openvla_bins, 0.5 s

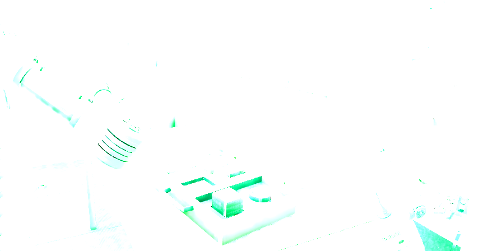R -222 -16 1207, 37 62 70, -77 -21 60, 32, tips 15 14 124, 15 77 125, 7 45 62, -10 43 56, -22 41 51. Base. Camera 495, 2 -95 -31

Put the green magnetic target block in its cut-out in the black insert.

127 128 130 128 128 128 44 128 128 128 128 128 128 128 128 128 128 128 128 128 128 128 119 123 112
